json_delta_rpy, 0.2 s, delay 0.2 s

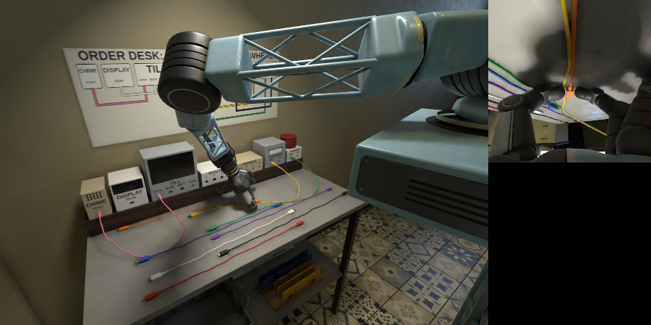R 663 -67 807, -23 -43 -87, 81 -58 7, 16, tips 0 -20 157, 30 125 157, 0 19 160, -30 123 158. Base. Camera 67 530 1366, 68 -62 -40, -68 -73 -2

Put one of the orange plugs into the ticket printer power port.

{"arm": {"position": {"x": 0.0, "y": 1.5, "z": 1.0}, "grip": 0.06, "thumb": {"thumb_x": 0.0, "thumb_y": 5.0, "thumb_z": -0.1}, "index": {"index_x": 0.0, "index_y": -1.6, "index_z": 0.6}, "middle": {"middle_x": 0.0, "middle_y": -5.1, "middle_z": 0.1}}}
